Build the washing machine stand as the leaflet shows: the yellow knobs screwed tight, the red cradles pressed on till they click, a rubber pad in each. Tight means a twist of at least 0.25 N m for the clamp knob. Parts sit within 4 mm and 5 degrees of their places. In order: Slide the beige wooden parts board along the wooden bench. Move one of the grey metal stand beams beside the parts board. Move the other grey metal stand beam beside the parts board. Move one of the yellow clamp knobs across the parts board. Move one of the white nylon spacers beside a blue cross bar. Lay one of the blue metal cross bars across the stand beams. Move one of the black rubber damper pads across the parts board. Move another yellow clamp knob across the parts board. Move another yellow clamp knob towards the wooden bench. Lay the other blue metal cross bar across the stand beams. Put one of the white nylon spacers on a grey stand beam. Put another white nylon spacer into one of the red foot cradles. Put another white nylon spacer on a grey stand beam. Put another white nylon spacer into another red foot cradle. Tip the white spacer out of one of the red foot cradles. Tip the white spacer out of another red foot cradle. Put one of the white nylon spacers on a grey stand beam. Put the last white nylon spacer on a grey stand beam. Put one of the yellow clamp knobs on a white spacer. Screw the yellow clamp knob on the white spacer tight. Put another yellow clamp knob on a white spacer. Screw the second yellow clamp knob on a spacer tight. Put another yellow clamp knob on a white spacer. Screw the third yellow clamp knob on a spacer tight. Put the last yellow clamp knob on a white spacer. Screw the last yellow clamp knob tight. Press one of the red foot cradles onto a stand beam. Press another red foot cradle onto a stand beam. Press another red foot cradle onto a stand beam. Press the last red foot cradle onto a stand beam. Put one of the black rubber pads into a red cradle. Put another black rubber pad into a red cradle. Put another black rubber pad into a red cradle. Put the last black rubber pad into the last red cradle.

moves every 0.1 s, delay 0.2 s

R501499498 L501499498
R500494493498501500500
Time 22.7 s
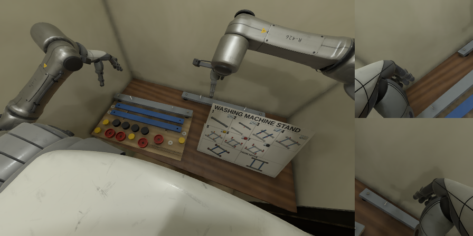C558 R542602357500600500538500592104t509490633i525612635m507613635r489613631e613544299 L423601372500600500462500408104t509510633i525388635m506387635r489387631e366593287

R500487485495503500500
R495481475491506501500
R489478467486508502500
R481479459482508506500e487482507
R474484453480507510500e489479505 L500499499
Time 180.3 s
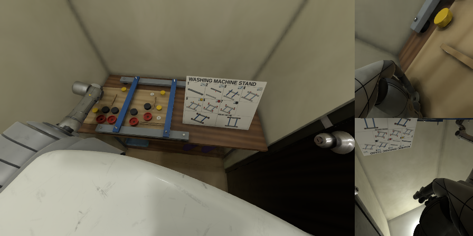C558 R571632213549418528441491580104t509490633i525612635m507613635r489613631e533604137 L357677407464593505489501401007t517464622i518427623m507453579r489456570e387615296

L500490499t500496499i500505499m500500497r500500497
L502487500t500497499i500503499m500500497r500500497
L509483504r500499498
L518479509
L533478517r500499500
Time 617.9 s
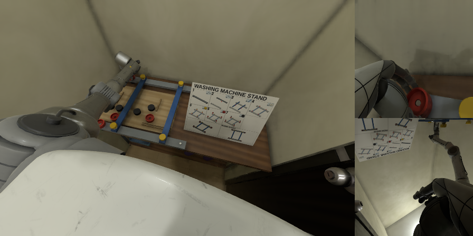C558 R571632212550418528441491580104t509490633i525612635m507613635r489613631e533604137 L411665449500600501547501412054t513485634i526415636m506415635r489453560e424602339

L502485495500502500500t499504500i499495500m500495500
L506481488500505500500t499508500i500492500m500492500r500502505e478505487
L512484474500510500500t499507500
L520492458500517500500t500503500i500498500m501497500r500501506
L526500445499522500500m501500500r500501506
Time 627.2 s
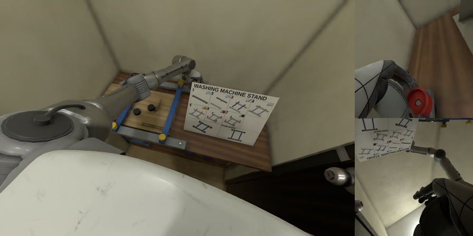C558 R571632212550418528441491580104t509490633i525612635m507613635r489613631e532604136 L533665418500600500403500478050t513483634i526417636m507417636r489453560e457596346

Lt501469492
Lt500476495i498512498m500512497
L500496499t500492499i499504499m500504499
Lt500501500i500499500m500499500
hold
L500495499
L500493499t500501500i500499500m500499500
L500490499t500502500i500497500m500497500
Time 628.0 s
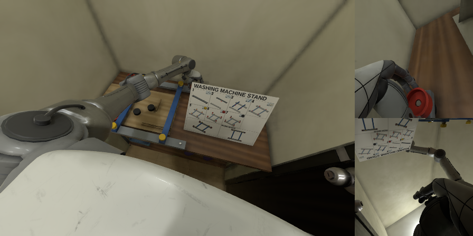C558 R571632212550418528441491580104t509490633i525612635m507613635r489613631e532603136 L533664418500600500403500478054t513485634i526415636m507415636r489453560e457596346

L499484499t499504500i500494500m500495500r500501503
L499479499t500502500i500497500r500501506
L499471499m500499499r500501506
L500467498t500499500r500501506
L499470499r500502505
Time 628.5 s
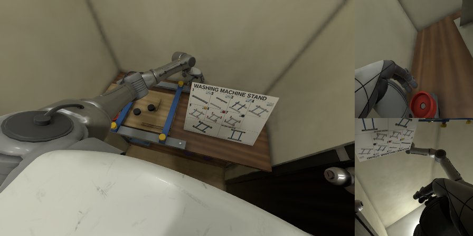C558 R571632212550418528441491580104t509490633i525612635m507613635r489613631e532604137 L533658418500600500403500478062t512488634i526411636m507411636r489454563e454595347

L500478499t500499500
L500488499
Lr500500501
hold
hold
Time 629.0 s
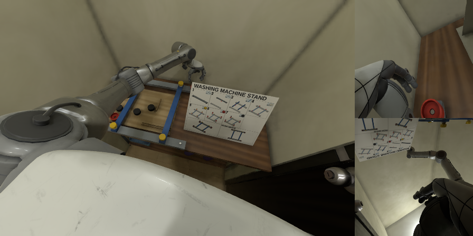C558 R571632212550418528441491580104t509490633i525612635m507613635r489613631e532604137 L533646418500600500403500478060t512488634i526411636m507411635r489457571e451592349

Le503503498
L500498499e509511493
Le517519488
Le520520487
Le522518487
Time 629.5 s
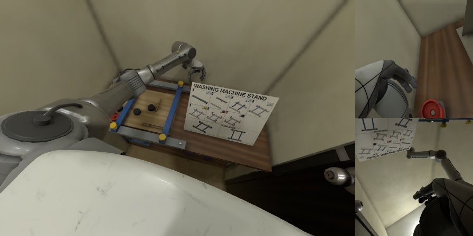C558 R571632212550418528441491580104t509490633i525612635m507613635r489613631e532604137 L533646418501600500403501478060t512487634i526411636m507411635r489456571e452594348

Le523515487
Le524513487
hold
L499500499
hold
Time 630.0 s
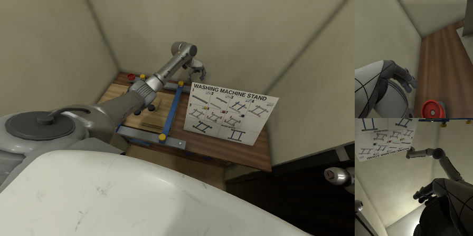C558 R571632212550418528441491580104t509490633i525612635m507613635r489613631e532604137 L533646418501600500403501478060t512487634i526411636m507411635r489456571e463602342

hold
L500499499
L499499498t500502500i500498500m500498500
L490500494500498500500t499504500i500496500m500496500e494509494
L478501490500497500500
L464503484500496500500t500502500
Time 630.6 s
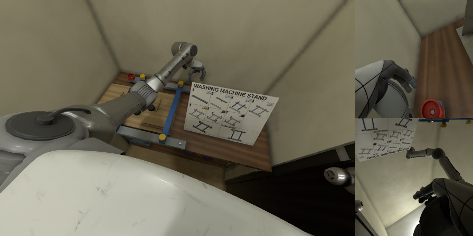C558 R571632212550418528441491580104t509490633i525612635m507613635r489613631e532604137 L533646418500600500403500478061t512488634i526411636m507411635r489456571e464603341

L453504480500495500500
L446505476500494500500
L444505475500494500500
L442505474499494500500
L442505475499494500500
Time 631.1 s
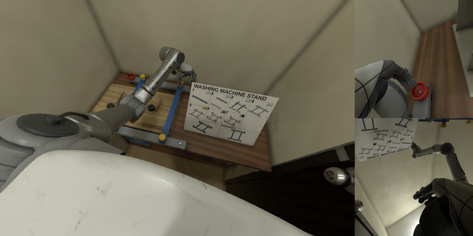C558 R571632212550418528441491580104t509490633i525612635m507613635r489613631e533604137 L514648410501600501405501470067t512491634i526407636m507408635r489456571e447616331

L442506474499494501500
L442506474499494501500e462514467
L442505474499494500500
L443505475499493500500
L443505475499493500500
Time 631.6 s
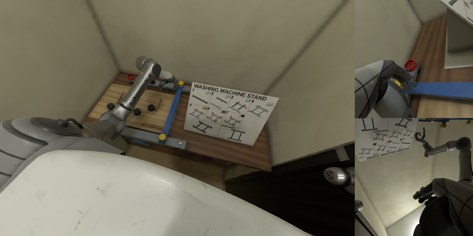C558 R571632212550418528441491580104t509490633i525612635m507613635r489613631e533604137 L485651398500600501409501460067t512491634i526407636m507408635r489456571e425626315

L442506474499494500500
L442506474499494501500e468502463
L443505475499494501500e471500463
L444505475499494500500e472498463
L443505475499494500500e473496463
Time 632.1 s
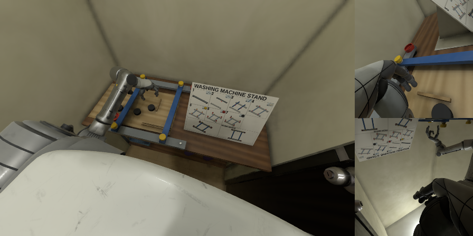C558 R571632213549418528441491580104t509490633i525612635m507613635r489613631e533604137 L455654385501600501414501449067t512491634i526407636m507408635r489456571e407629296

L443506475499493500500
L443505475499493501500
L444505475499494501500
L445505475500494501500
L448506477500494500500e486492470
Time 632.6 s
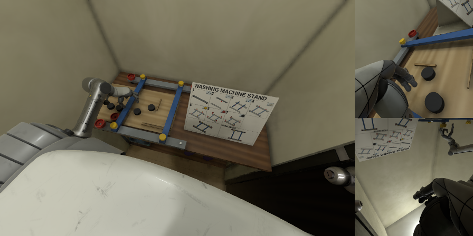C558 R571632213549418528441491580104t509490633i525612635m507613635r489613631e533604137 L425656372501600500421501439067t512491634i526407636m507408635r489456571e393627276

L455507480499495500500e490494476
L469509486499497501500
L482511492500498501500
L493507497
hold
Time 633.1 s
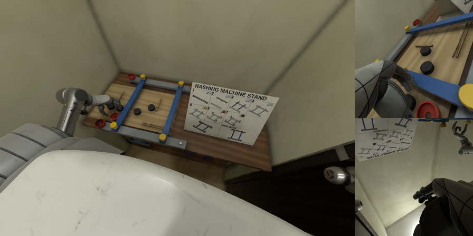C558 R571632213549418528441491580104t509490633i525612635m507613635r489613631e533604137 L401660362501600500426501433067t512491634i526407636m507408635r489456571e386623262

hold
hold
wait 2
L502500501
hold
L502499501
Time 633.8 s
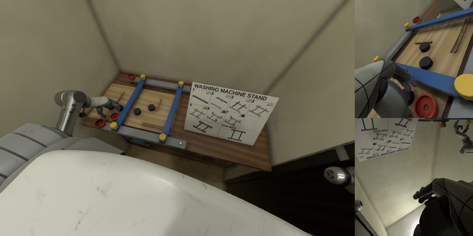C558 R571632213549418528441491580104t509490633i525612635m507613635r489613631e533604137 L398662361500600501427501432067t512491634i526407636m507408635r489456571e386623261

hold
hold
L501509500
L501519501499499501500
L501522501
L501519500
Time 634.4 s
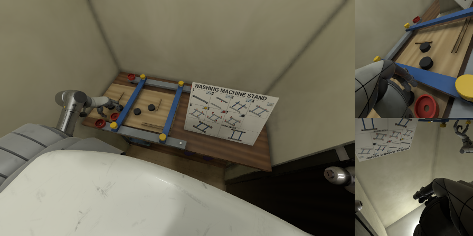C558 R571632213549418528441491580104t509490633i525612635m507613635r489613631e533604137 L399663361500600501427501432067t512491634i526407636m507408635r489456571e387624261

L501515500
L501510500
L501505500
hold
hold
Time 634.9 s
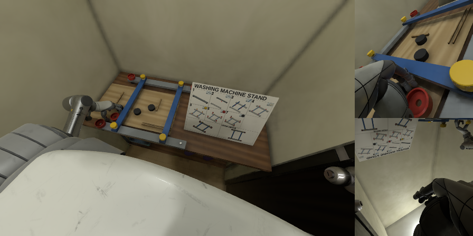C558 R571632213549418528441491580104t509490633i525612635m507613635r489613631e533604137 L399672362500600499427500431067t512491634i526407636m507408635r489456571e389625261

hold
Lt501496500i500503500m500503500
Lt501493500i500506500m500507500
Lt502490500i500509500m500510500
Lt502490500i500510500m500511500
Lt500501500i500505500m500501500
Lt500493499i499503499m500503499
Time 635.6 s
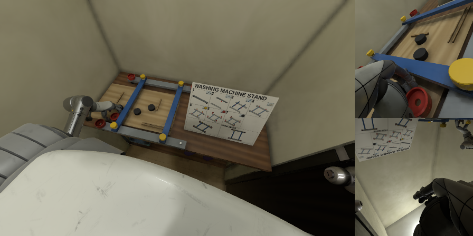C558 R571632213549418528441491580104t509490633i525612635m507613635r489613631e533604137 L399673362500600500427500431055t513485634i526413636m507414635r489456571e389626261

Lt502475495i498510498m500510497r500500497
Lt504459488i498518496m499518494
L501495500t504457487i498521496m499520494r500500497
L501488500t504456486i498524495m499523493r500500497
L502477500t504457486r500500497
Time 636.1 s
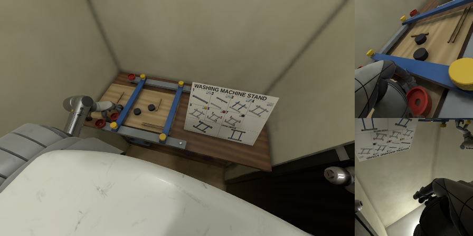C558 R571632213549418528441491580104t509490633i525612635m507613635r489613631e533604137 L399673362500600500427500431050t513482634i526416635m507416635r489456569e389626261

L503464500t504458486i497523495m500522493r500500497e492493501
L516462500500505500500t504460488i497520496m500519494r500500497e493494506
L538471500500513500500t503464490i498518496m500517495r500499497e496496513
L556483500500520500500t503467492i498516497m500516496r500499497e500499519
L565492501500523500500t502469492i498515497m500514496e505502524
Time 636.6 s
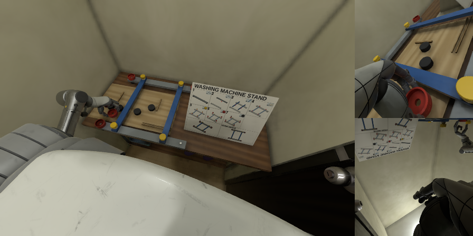C558 R571632213549418528441491580104t509490633i525612635m507613635r489613631e533604137 L401660362500600500426500433049t513482634i526417635m506417635r489456565e386623262

L567497500499526499500t502471494i498514498m500514497r500499498e508503529
L567498497499529499500t502472494m500513497e509502533
L566498492499531499500t502472494r499498499e510501533
L566498487500531499500t502472494e512502531
L565498481500529499500t502469493i498516497m500515496e515504528
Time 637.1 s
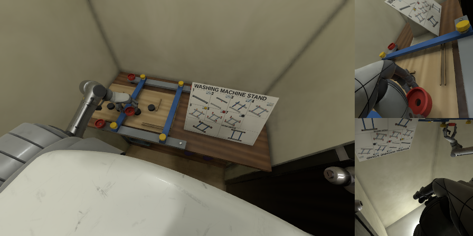C558 R571632213549418528441491580104t509490633i525612635m507613635r489613631e533604137 L432656361499600500405499469050t513483634i526416635m506417635r489455561e389624274

L564498476500527499500t502467492i498517497m500516496e518506525
L562497471499526499500t502466491m500517495e521507523
L561498468499525499500t502466491e523508521
L559498466499523499500t502466491e526509519
L558498465500522499500t502466491e529510518
